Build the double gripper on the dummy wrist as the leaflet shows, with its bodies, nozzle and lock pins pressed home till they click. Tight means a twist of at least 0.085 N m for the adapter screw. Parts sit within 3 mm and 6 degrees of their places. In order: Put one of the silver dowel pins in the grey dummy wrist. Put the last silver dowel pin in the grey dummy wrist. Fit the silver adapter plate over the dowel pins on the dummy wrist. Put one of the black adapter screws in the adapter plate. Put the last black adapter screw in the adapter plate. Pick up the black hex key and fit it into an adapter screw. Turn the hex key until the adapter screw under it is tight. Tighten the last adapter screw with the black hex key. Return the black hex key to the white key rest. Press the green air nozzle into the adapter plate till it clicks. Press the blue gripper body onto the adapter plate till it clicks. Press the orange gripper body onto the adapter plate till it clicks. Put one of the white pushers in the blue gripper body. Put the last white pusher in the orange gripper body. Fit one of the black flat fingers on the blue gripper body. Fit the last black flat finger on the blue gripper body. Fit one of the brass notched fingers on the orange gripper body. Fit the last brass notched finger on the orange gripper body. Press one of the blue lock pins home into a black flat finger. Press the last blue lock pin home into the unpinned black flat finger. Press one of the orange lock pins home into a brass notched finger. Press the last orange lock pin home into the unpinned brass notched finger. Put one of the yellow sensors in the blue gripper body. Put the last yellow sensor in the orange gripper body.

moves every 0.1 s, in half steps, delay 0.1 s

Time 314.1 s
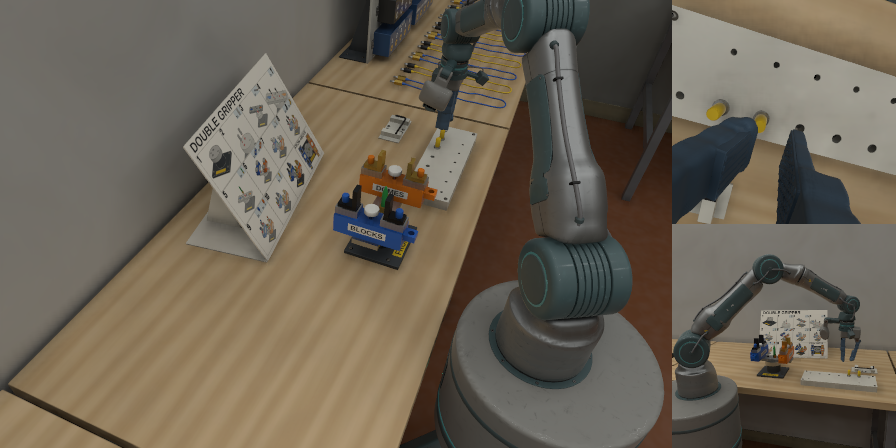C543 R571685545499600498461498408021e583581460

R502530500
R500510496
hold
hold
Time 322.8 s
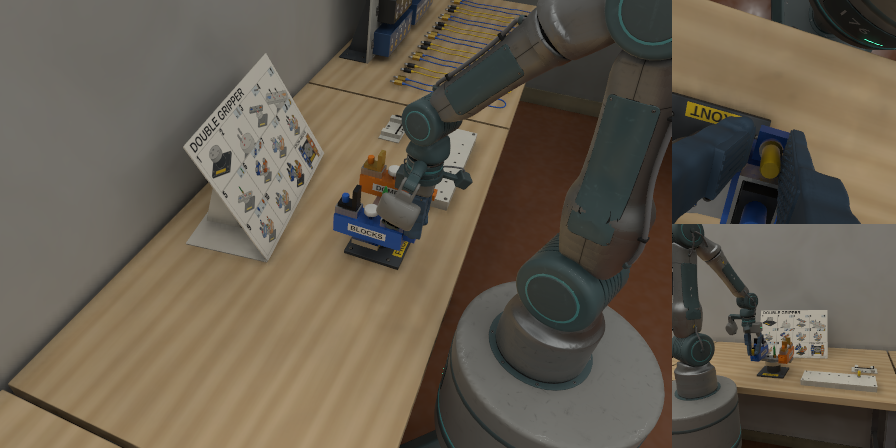C543 R541678438501600499461500408022e588547389

R502468498
R502460500
R505440513
R509424529
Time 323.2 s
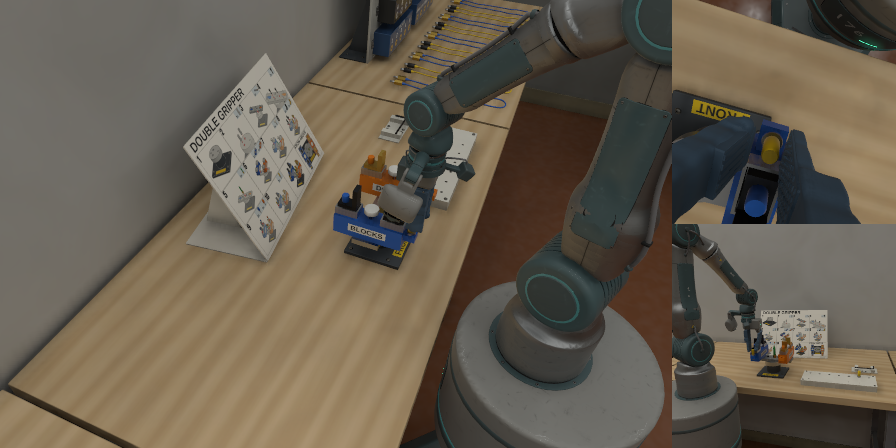C543 R541672438500600499461500408022e592547385

R519424556
R526438581
R530456599
R531470608
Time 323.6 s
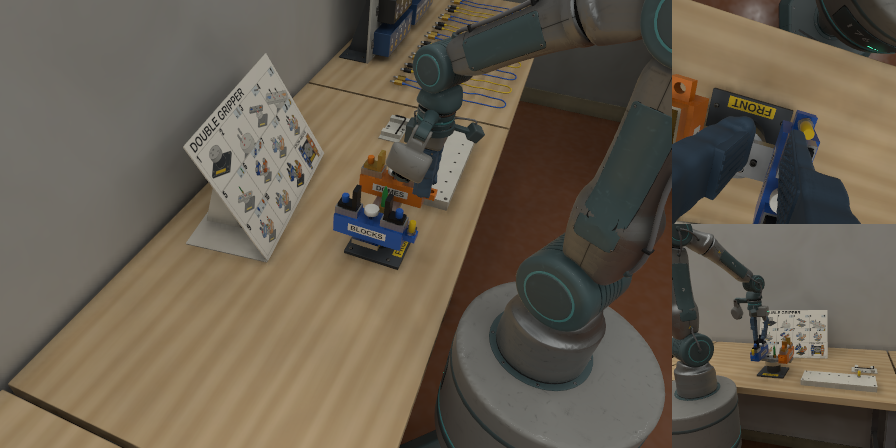C543 R544658448500600499461499408022e594547383

R535484610
R535494610
R535500610
R535504610
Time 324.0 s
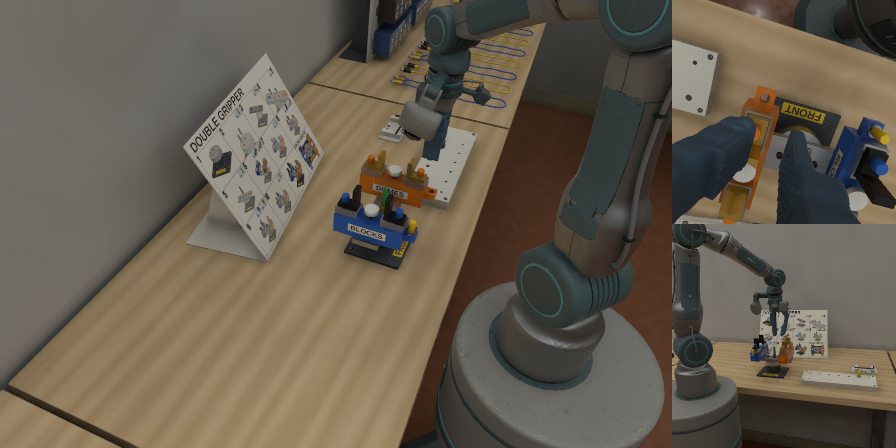C543 R551654471500600498461498408022e588548395

R535510610
R535514608
R535520608
R533522608
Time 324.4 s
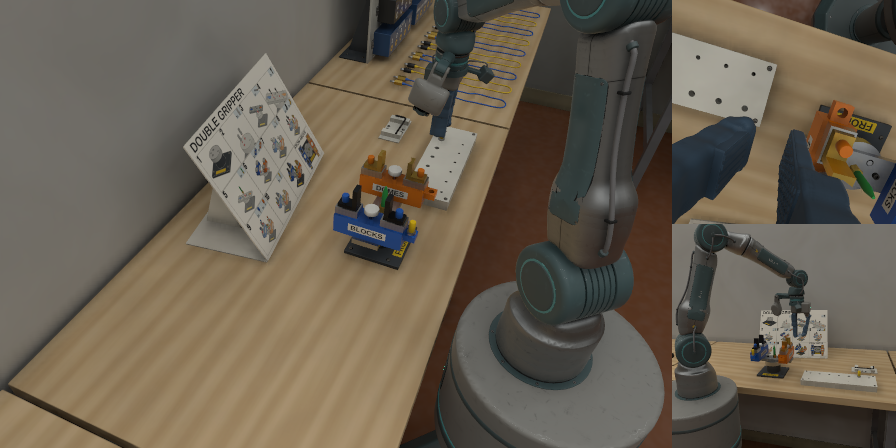C543 R557655494500600498461498408022e584552413

R533526608
R532530606
R532536604
R532540604
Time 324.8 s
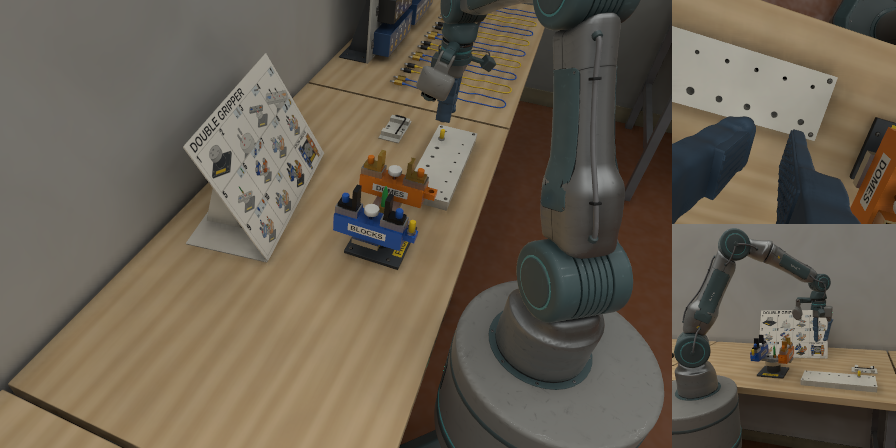C543 R564661517500600498461498408022e583559432

R532544602
R530550597
R529558593
R527566589
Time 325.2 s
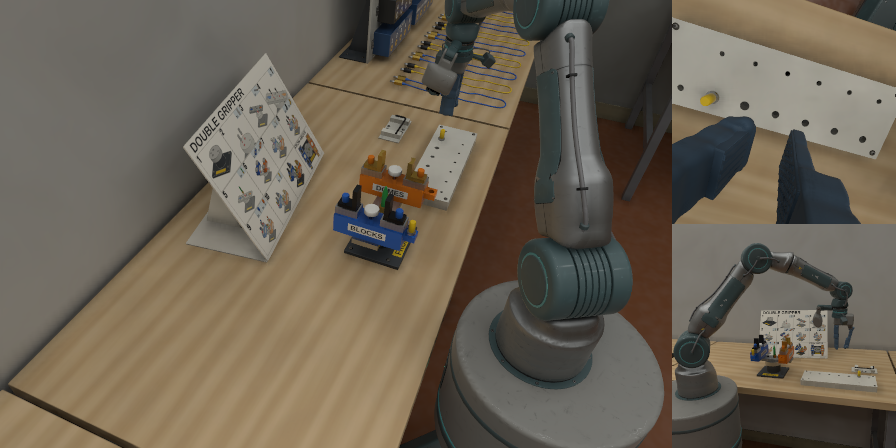C543 R571671541500600498461498408022e584576455

R525576577
R518582560
R511574535
R505560515
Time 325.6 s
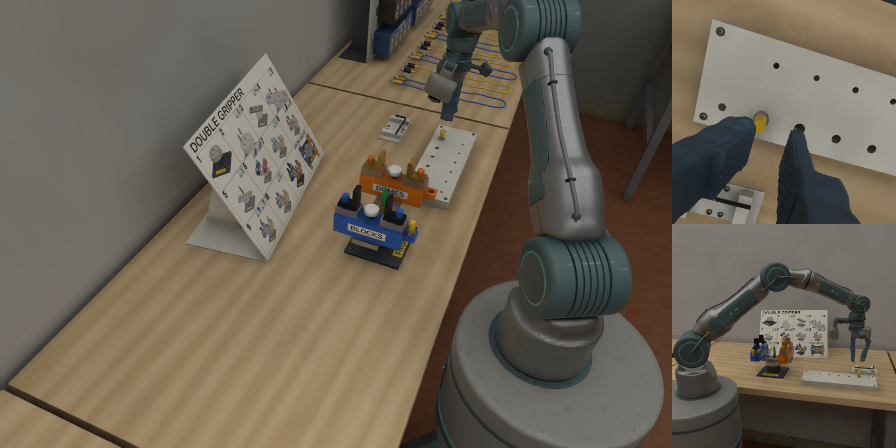C543 R575685555500600498461498408022e585588466

R502532502
R500510498
hold
hold
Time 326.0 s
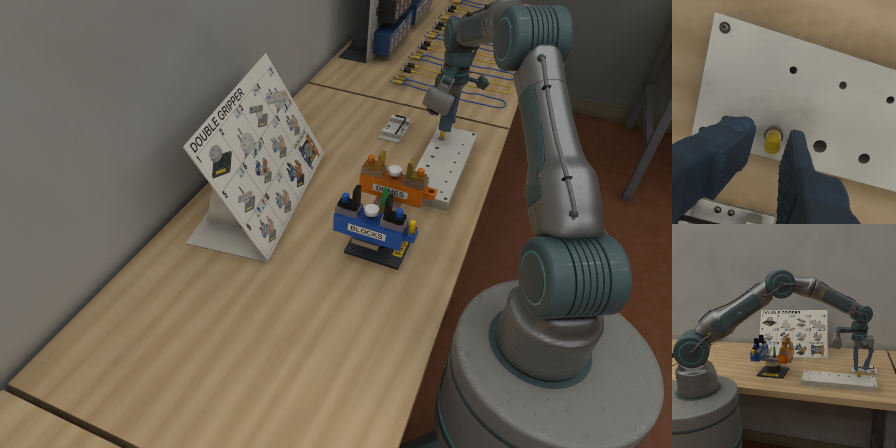C543 R576693557500600499461499408022e585593469

R500512498
R500524496502498500500
R500532496
R500528498
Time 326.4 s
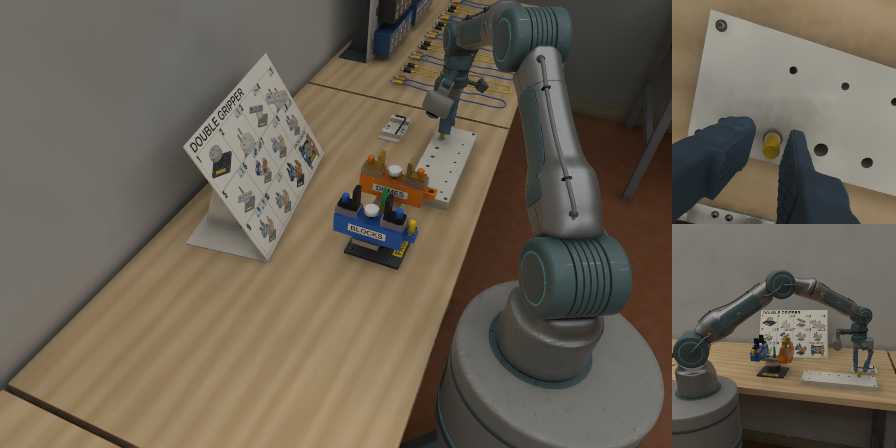C543 R576696557500600499462499408022e585594470

R502520500
R504510502
hold
R500500498
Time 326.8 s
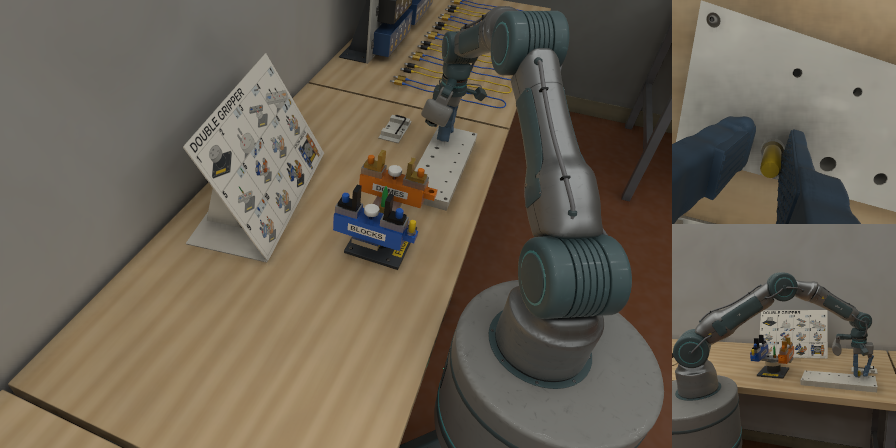C543 R576701558500600500462500407022e585596472

hold
R500498498
R500498498500500500478
hold
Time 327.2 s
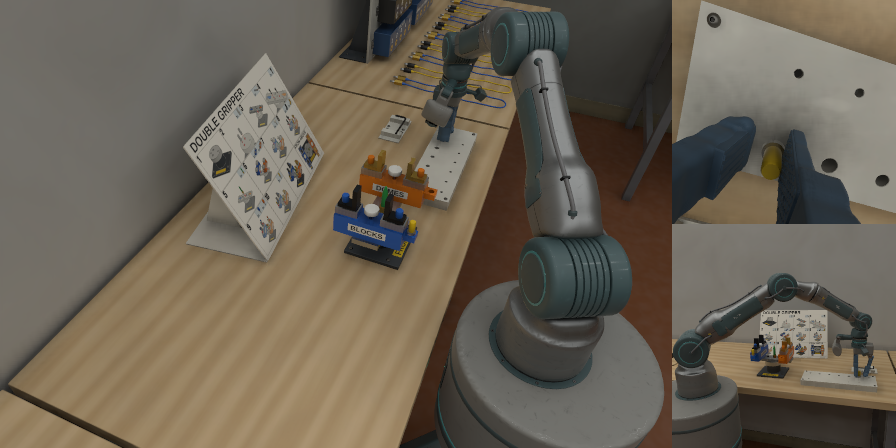C543 R576701558500600500462500407022e585596472

hold
hold
hold
hold
R502488498
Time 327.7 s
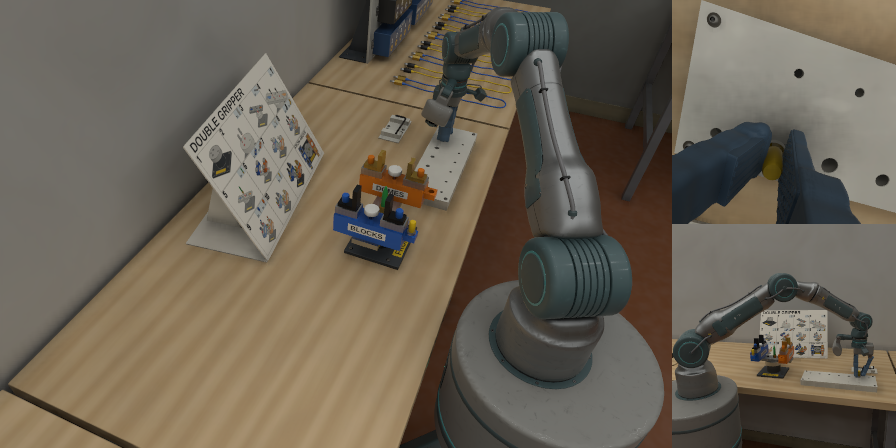C543 R576701558500600499462499407011e585596472

R502476498500502500500
R500464498
R500456496
R497438486
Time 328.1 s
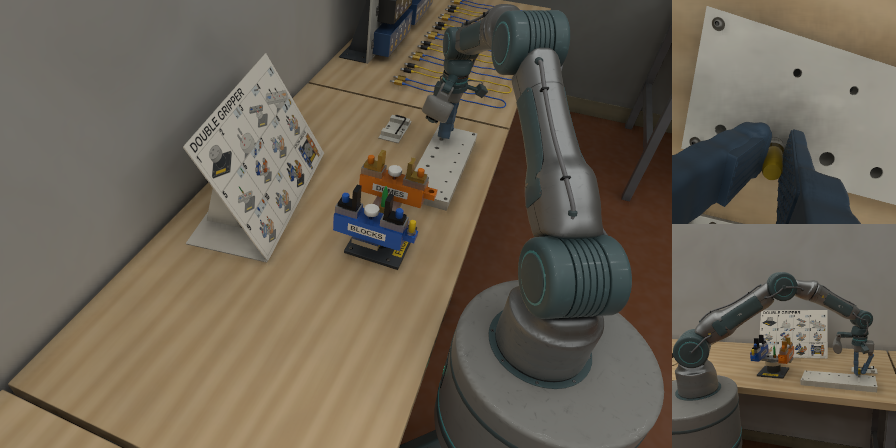C543 R576698558500600499461499408011e585595471

R495422471
R487418448
R483424428
R479434411
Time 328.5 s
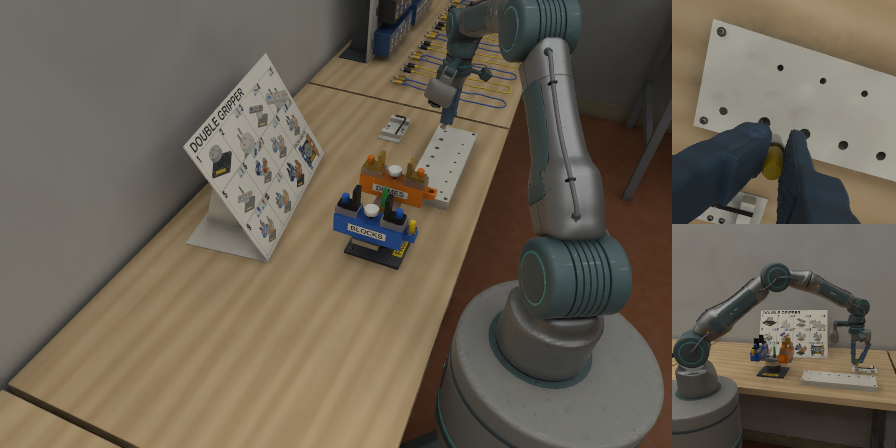C543 R575684552500600500461500408011e585585464

R477444405
R476452401
R476458399
R476464397
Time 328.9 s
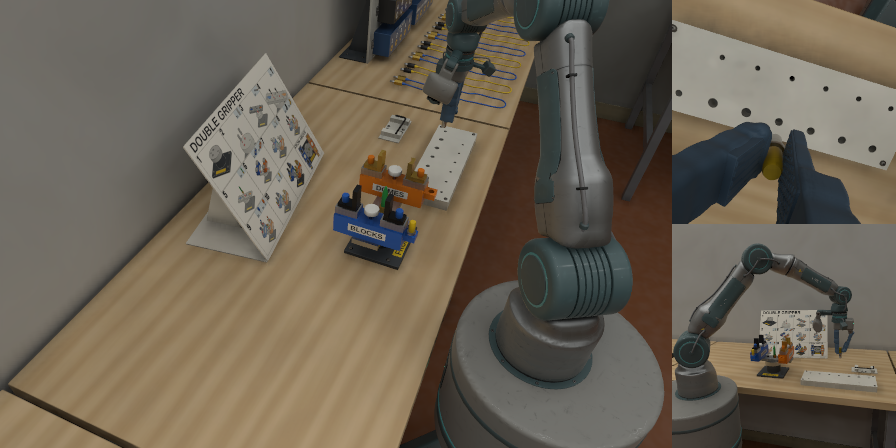C543 R570671531500600500461500408011e583566443

R474468395
R474474393
R474478393
R474482393
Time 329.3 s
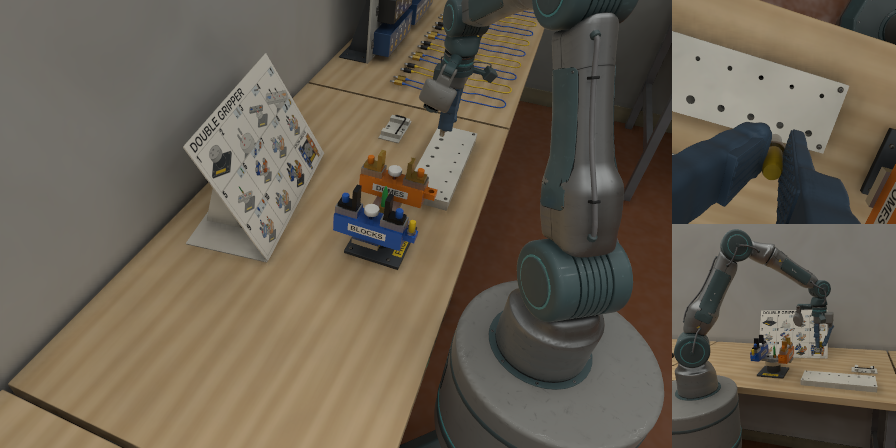C543 R565666512500600500461500408011e583558429

R475484391
R475490391
R474498393
R474510397
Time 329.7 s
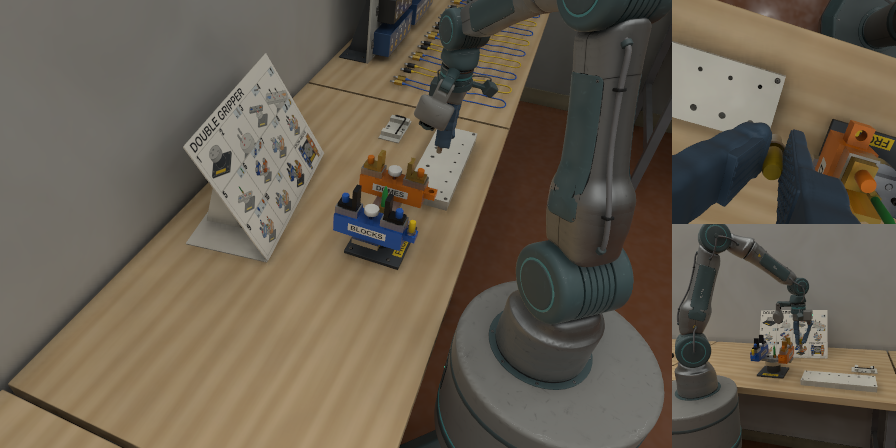C543 R560663490500600500461500408011e584551411

R477520407
R484530436
R493536467
R499526490
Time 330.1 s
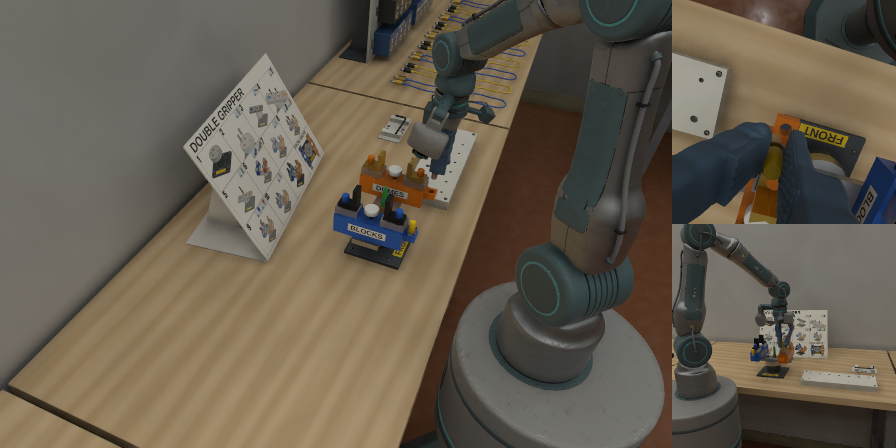C543 R556667472501600500461500408011e586549401

hold
hold
hold
hold
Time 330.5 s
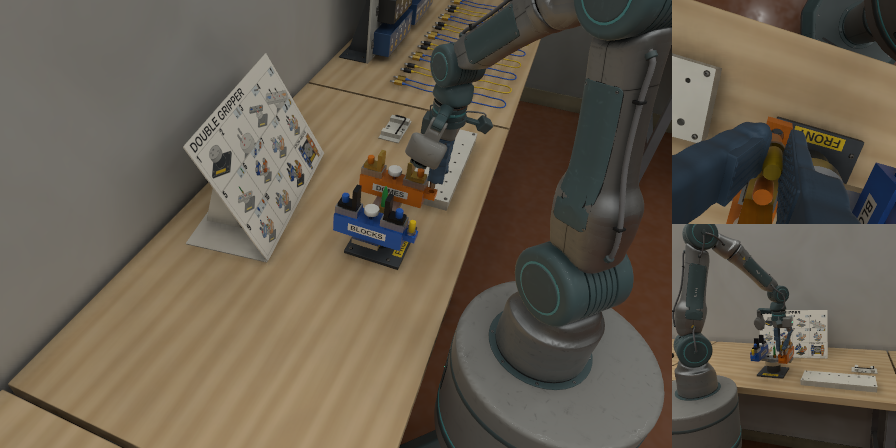C543 R555671471500600499461499408011e585549402

hold
R500506498500502500500
R498512496
R498512496
R500508498
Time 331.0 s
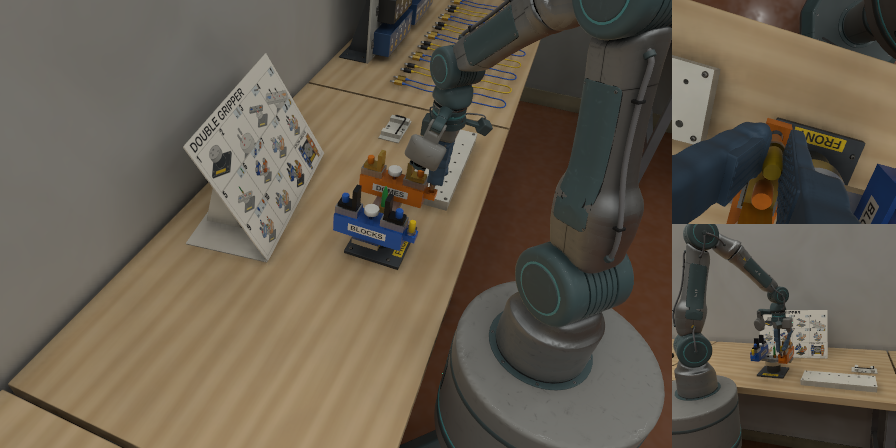C543 R555672471500600499461499408011e585549403

R502506498
R502504498
R500502498
hold
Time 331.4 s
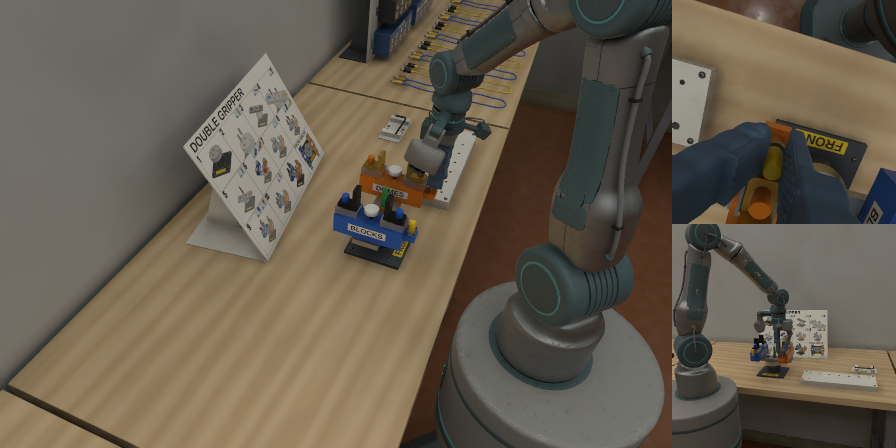C543 R555674471500600499461499408011e584549404

hold
hold
R500502496
R500508496
R500510498
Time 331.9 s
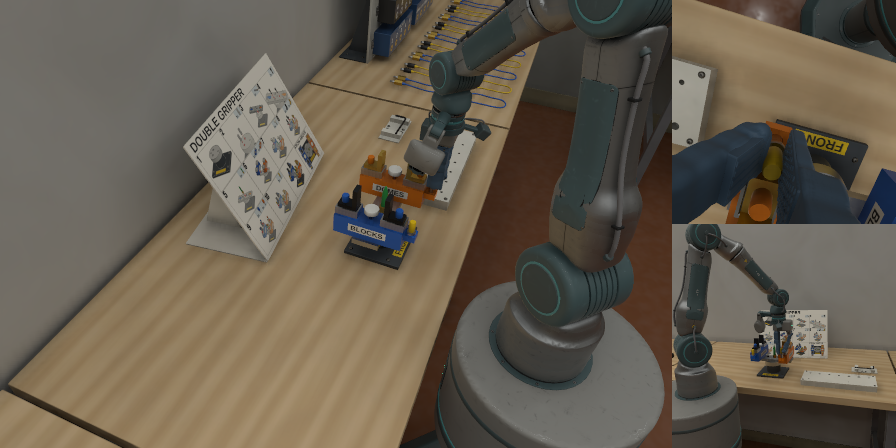C543 R555675471500600499461499408011e584550405

R500510498
R500510498
R500510498
R500506498
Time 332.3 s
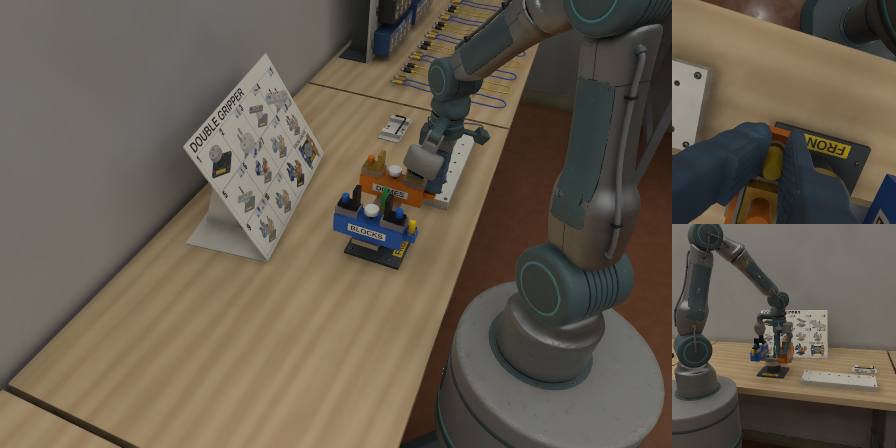C543 R555677471500600499461499408011e583550406

hold
hold
R500498498500500500511
hold
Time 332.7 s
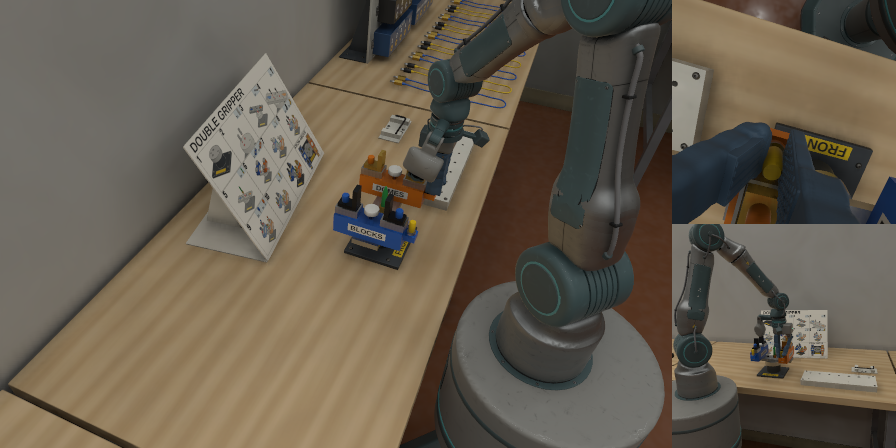C543 R555678471500600499461499408011e583550407

hold
hold
R500498496
R501498494
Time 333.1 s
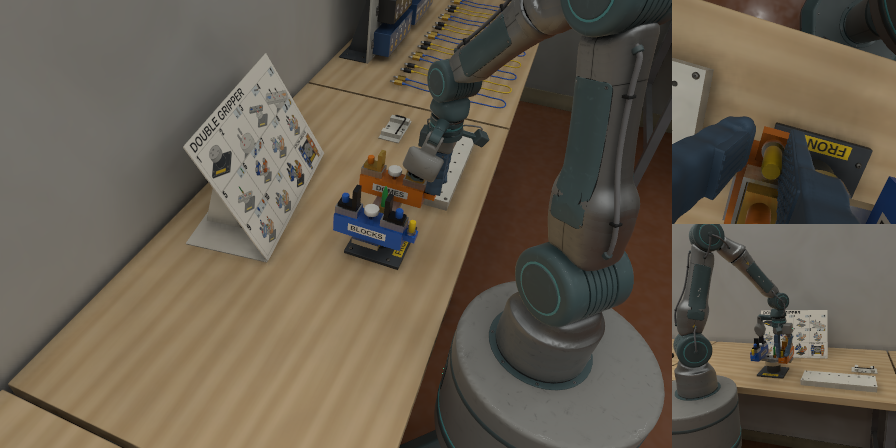C543 R555678471500600499461499408022e583550407

R499498494
hold
hold
hold
R502488498
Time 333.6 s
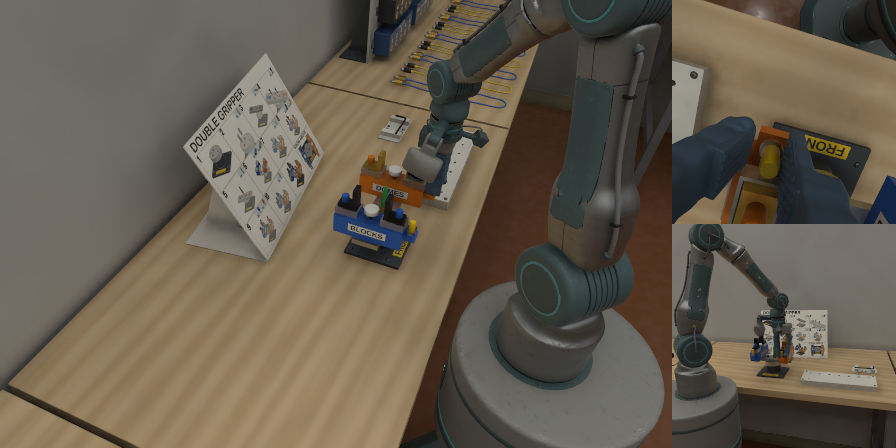C543 R555678471500600499461499408022e583550407

R502478498
R500468496
R501460494
R497442490
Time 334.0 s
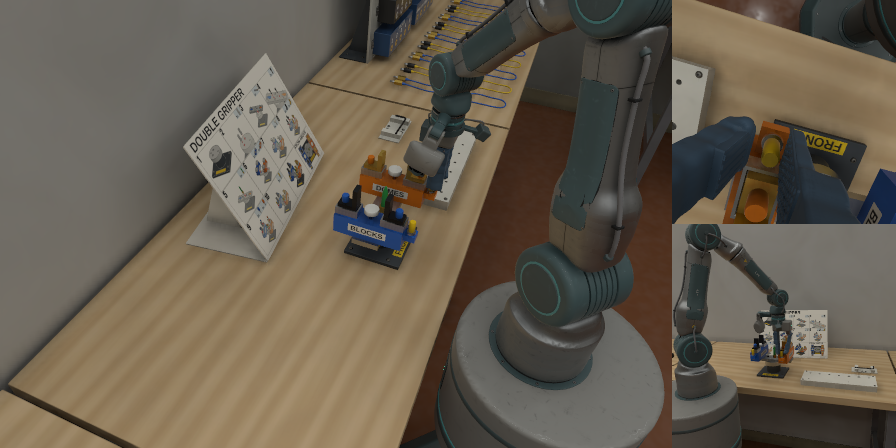C543 R555674471500600499461499408022e584549404

R492424483
R483414466
R477414449
R470420435
